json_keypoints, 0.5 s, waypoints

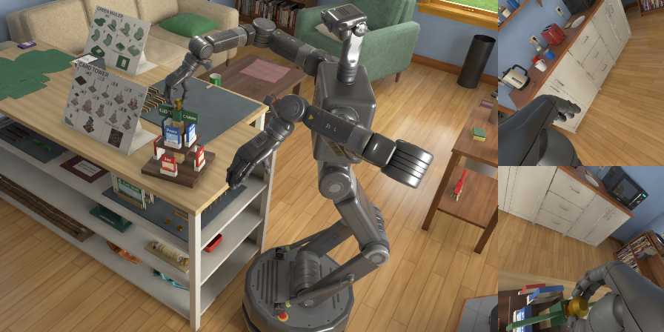R 579 -113 307, 0 0 -100, 82 57 0, 23, tips 15 27 124, 25 65 125, 7 66 125, -10 40 60, -21 40 54. L 277 429 415, 0 0 -100, -86 -51 0, 96, tips 15 12 123, 21 -106 124, 4 -106 125, -13 -107 122, -28 -104 102. Base. Camera 266 1402 1183, 1 -80 -60, -100 -7 7
{"right": {"points": [579.1, -113.0, 427.1, 561.0, -125.1, 307.1, 596.5, -100.3, 307.1], "thumb": [14.8, 27.1, 124.0], "index": [24.6, 64.6, 125.4], "middle": [6.6, 66.1, 125.3], "ring": [-9.9, 39.7, 60.3], "little": [-21.3, 39.7, 54.3]}, "left": {"points": [276.8, 429.4, 535.2, 226.9, 399.8, 415.2, 327.0, 458.5, 415.2], "thumb": [15.0, 12.0, 123.1], "index": [21.1, -105.7, 124.2], "middle": [4.0, -106.2, 125.3], "ring": [-12.5, -106.9, 121.5], "little": [-28.1, -104.4, 102.2]}, "base": [0.0, 0.0, 0.000]}

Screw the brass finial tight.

{"right": {"points": [579.7, -112.4, 427.0, 565.4, -107.0, 307.0, 592.6, -117.9, 306.9], "thumb": [16.4, 36.0, 122.1], "index": [23.2, 57.3, 123.3], "middle": [6.1, 60.8, 123.9], "ring": [-9.9, 40.8, 57.9], "little": [-21.4, 40.8, 51.6]}, "left": {"points": [276.4, 430.0, 534.7, 226.6, 400.2, 414.8, 326.8, 458.7, 414.7]}, "base": [0.1, 0.2, 0.000]}
